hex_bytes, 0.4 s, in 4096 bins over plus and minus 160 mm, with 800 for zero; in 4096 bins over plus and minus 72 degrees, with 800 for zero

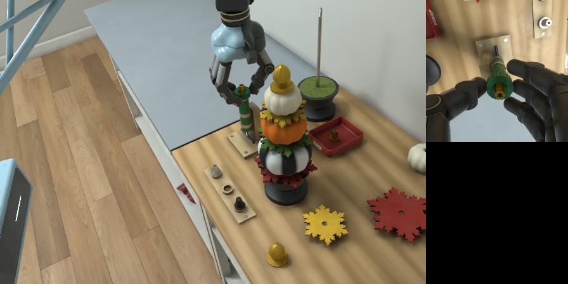R -11 554 767, -1 100 0, -98 -1 -21, 32, tips 0 -25 174, 30 21 177, 0 30 178, -30 22 177. Camera 730, -10 68 73, 99 15 0

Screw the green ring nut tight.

80580D80D80C7FCC81E30800800800800800800800800800800800800
